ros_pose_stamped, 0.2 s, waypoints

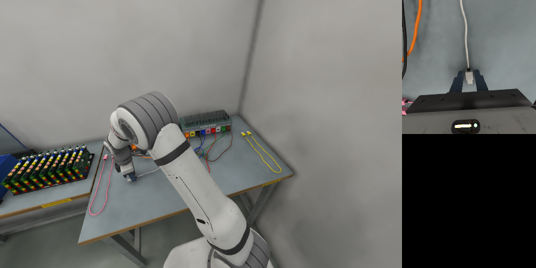R 509 323 22, 0 0 -100, -98 -21 0, 27. Base. Camera 6 125 644, 74 -23 -64, -30 -96 0
pose: {position: {x: 0.5092, y: 0.3234, z: 0.0218}, orientation: {x: 0.777, y: -0.629, z: -0.002, w: 0.002}}
gripper: {position: 0.0266}
base: {forward: 0.0000, left: 0.0000, turn_left: 0.000}

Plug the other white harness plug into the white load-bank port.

pose: {position: {x: 0.5083, y: 0.3239, z: 0.0160}, orientation: {x: 0.779, y: -0.627, z: -0.001, w: 0.001}}
base: {forward: -0.0002, left: 0.0000, turn_left: 0.000}
